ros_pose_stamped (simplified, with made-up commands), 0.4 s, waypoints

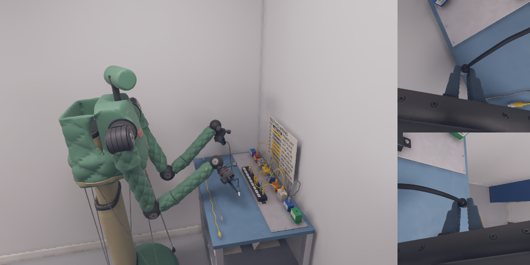R 687 -263 171, 46 -65 -60, 13 -62 78, 14. L 732 311 189, 34 31 -89, -59 -67 -46, 14. Base. Camera 362 -1459 1135, 9 90 -42, 99 -13 -7
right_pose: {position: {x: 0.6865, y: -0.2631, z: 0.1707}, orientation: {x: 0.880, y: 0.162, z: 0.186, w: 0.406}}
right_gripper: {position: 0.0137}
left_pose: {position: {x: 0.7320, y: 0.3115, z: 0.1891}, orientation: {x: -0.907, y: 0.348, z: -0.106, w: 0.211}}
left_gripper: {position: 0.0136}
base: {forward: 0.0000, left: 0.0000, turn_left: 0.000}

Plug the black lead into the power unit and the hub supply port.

right_pose: {position: {x: 0.7448, y: -0.2296, z: 0.1845}, orientation: {x: 0.942, y: 0.156, z: 0.225, w: 0.194}}
right_gripper: {position: 0.0000}
left_pose: {position: {x: 0.7868, y: 0.3163, z: 0.2144}, orientation: {x: -0.950, y: 0.222, z: -0.189, w: 0.109}}
left_gripper: {position: 0.0000}
base: {forward: -0.0001, left: 0.0000, turn_left: 0.000}
